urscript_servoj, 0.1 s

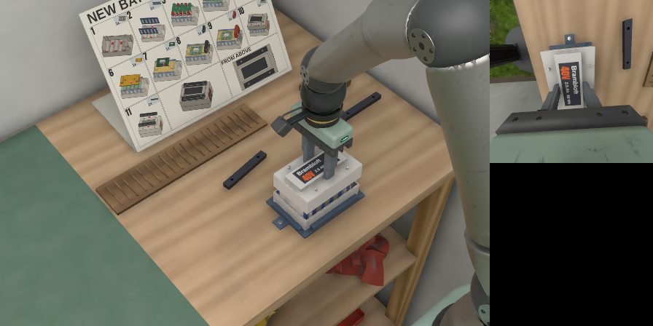R joints -7 24 -16 119 9 41 75, 462 -50 105, -5 0 -100, 100 1 -5, 43. Torso joints 525. Base. Camera -104 582 1065, 51 -41 -75, -63 -78 0
servoj([-0.1281, 0.4255, -0.2865, 2.0711, 0.1638, 0.7192, 1.3019])
rq_move(155)
set_torso([0.525])
set_base([0.000, 0.000, 0.0000])

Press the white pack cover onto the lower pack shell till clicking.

servoj([-0.1260, 0.4268, -0.2855, 2.0769, 0.1659, 0.7080, 1.2988])
rq_move(173)
